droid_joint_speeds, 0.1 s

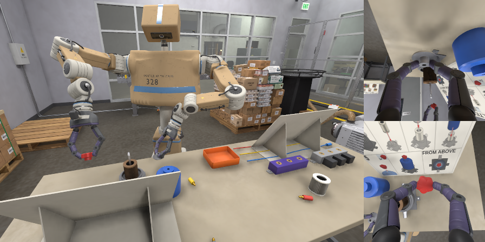R joints 109 27 -124 88 -41 -3 -129, 565 -198 222, 48 21 -85, 24 -97 -10, 29, tips 0 -22 145, 0 23 145. L joints 65 20 -97 112 -44 -46 16, 352 3 92, 38 -46 -81, 77 63 0, 18, tips 0 17 145, 0 -17 146. Torso joints 621. Base. Camera 1030 152 540, -93 -5 -37, -5 100 0

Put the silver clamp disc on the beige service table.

[0.00, 0.00, 0.00, -0.01, 0.00, 0.00, 0.00, 0.89, 0.000, 0.000, 0.000, 0.000, 0.000, 0.000, -0.32, 0.13, -0.42, -0.22, 1.02, -0.01, -0.84, 0.98, 0.000, 0.000, 0.000, 0.000, 0.000, 0.000, 0.001, 0.000, 0.000, 0.00]
